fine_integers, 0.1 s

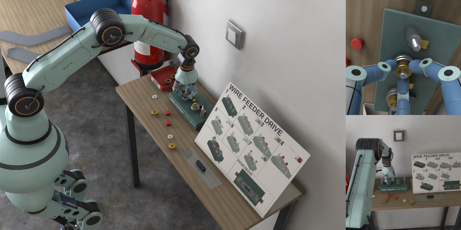R 598 -49 79, 1 -1 -100, 97 -24 1, 19, tips 0 -18 146, 15 9 146, -15 8 146. Base. Camera -75 -1178 1361, 32 60 -73, 88 -47 1
59795,-4869,7897,24653,19341,0,1922,0,-1816,14642,1529,857,14583,-1506,818,14596,0,0,0

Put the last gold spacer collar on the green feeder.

59769,-4879,7669,24666,19347,-39,2588,0,-2216,14542,1929,1057,14583,-1906,1018,14596,-3,1,0
